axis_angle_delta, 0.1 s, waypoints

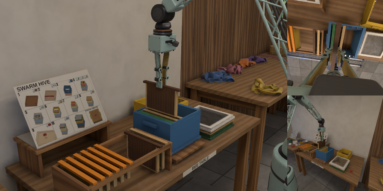R 720 56 381, 0 3 -100, 1 -100 -3, 19. Base. Camera -290 1264 874, 64 -69 -34, -73 -68 -1

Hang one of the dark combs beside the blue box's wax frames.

position: 1.0 -6.5 -0.2; rotation: -0.99 -0.13 -0.10 1.2; gripper: 0.0
base: 0.0 -0.1 0.0
